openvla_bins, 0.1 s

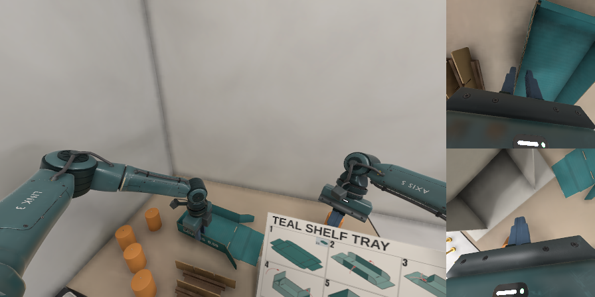R 314 238 480, -25 94 23, -73 -34 59, 0. L -85 315 604, 0 89 46, 43 -42 80, 21. Base. Head 16 27. Camera 1448, 0 -89 -45

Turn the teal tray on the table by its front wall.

128 128 128 128 128 128 0 128 128 128 128 128 128 0 128 128 128 128 128
